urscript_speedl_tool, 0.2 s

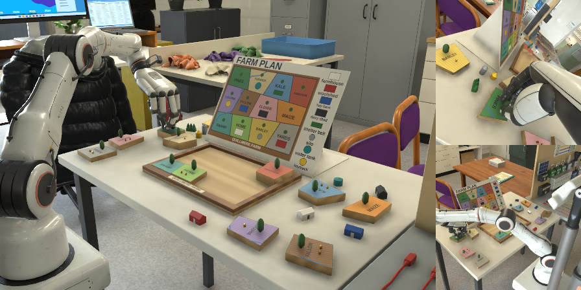R -176 438 1363, 6 100 -7, 74 -9 -67, 5, tips 21 52 176, 33 79 178, 9 78 178, -14 57 93, -30 56 83. Base. Camera 1284, 0 35 93, 100 1 0

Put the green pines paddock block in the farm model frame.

speedl(in_tool([0.000, 0.003, -0.044, 0.00, 0.00, 0.00]), a=5)
rq_move(255)
set_thumb([0.004, 0.002, 0.000])
set_index([0.000, 0.000, 0.000])
set_middle([0.000, 0.003, 0.004])
set_ring([0.000, 0.000, -0.007])
set_little([0.005, 0.005, -0.005])
set_base([0.000, 0.000, 0.00])
